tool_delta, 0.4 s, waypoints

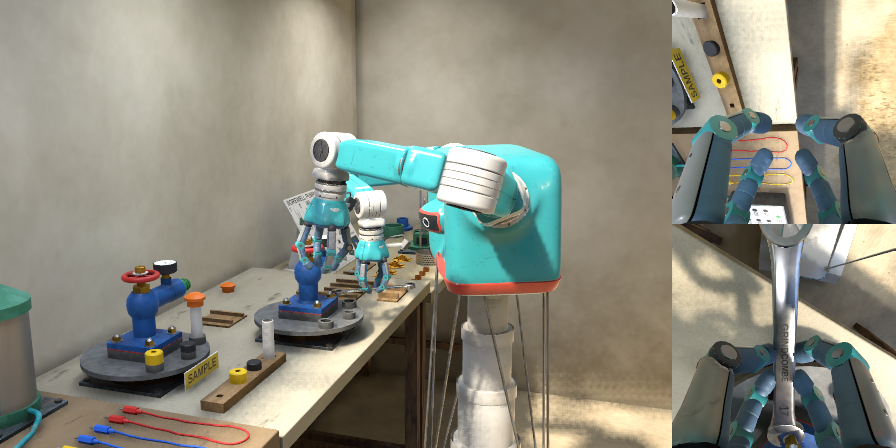R 83 507 1787, 2 100 1, -58 2 -81, 19, tips 0 -16 122, 17 0 121, 0 17 121, -16 0 122. L -33 330 1336, -14 99 0, 95 13 29, 31, tips 0 22 123, 22 0 123, 0 -23 123, -23 0 123. Base. Camera 605, 0 19 98, 100 2 0

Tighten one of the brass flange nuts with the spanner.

R493512502500500498485t501534471i457499456m502457452r543499451 L500500500500500500501t500500500i500500499m500500500r500500500 B500500500
